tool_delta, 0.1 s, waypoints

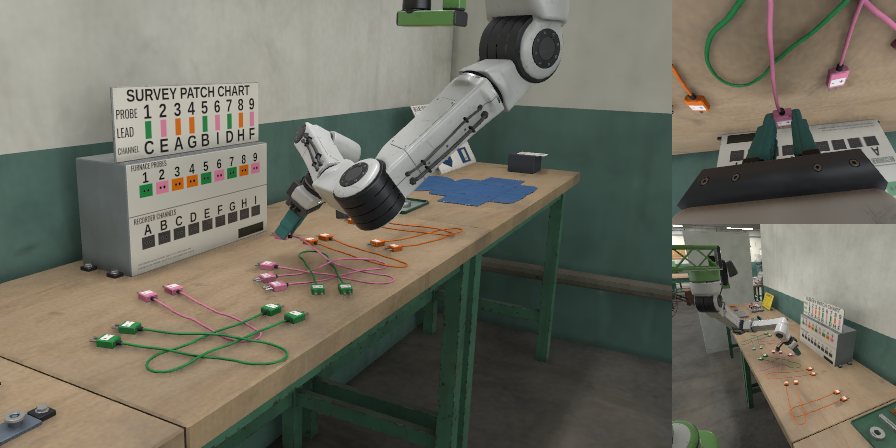R -106 382 1469, -53 82 22, -38 0 -92, 24. Base. Camera 449, 1 24 97, 100 -2 0

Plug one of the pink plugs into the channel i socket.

R467414507505499508490 B501500501
